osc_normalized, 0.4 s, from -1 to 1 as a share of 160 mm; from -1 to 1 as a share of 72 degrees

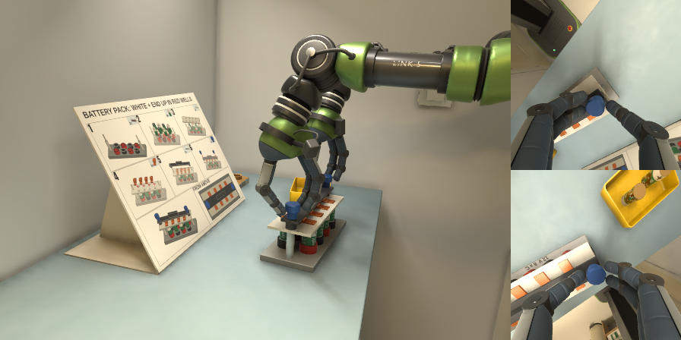R 648 -43 113, -8 -17 -98, -45 -87 19, 27, tips 0 -24 145, 12 20 146, -12 21 147. L 669 173 114, -14 -12 -98, 75 64 -18, 27, tips 0 23 146, 12 -21 147, -12 -21 146. Base. Camera 518 836 348, 31 -92 -25, -94 -33 4

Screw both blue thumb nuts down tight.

[-0.011, -0.003, -0.006, 0.005, 0.002, 0.671, 0.53, 0.000, 0.000, 0.000, 0.000, 0.006, 0.000, 0.000, 0.013, 0.000, -0.009, 0.002, -0.001, 0.005, 0.001, 0.663, 0.54, 0.000, 0.000, 0.000, 0.000, -0.009, 0.000, 0.000, 0.000, 0.000, 0.000, 0.000, 0.000]
